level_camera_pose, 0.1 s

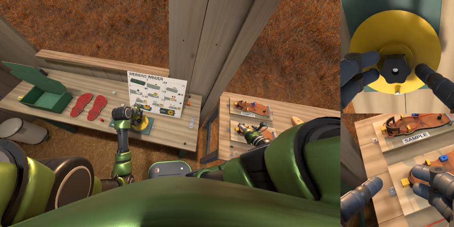R 460 644 254, 36 65 67, 88 0 -47, 34, tips 0 -26 145, 12 25 146, -12 25 146. L -224 757 348, 0 100 0, 37 0 93, 41, tips 0 30 145, 12 -29 147, -12 -28 147. Base. Head -4 62. Camera 1636, 0 88 47, 100 0 0
R615661314536565567588500453034t500500500i500500500m500500500 L444689337500600500537500593041t500500500i500500500m500500500 B500500500 E500500

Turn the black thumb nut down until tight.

L444689337500600500537500593031t500495500i500505500m500505500
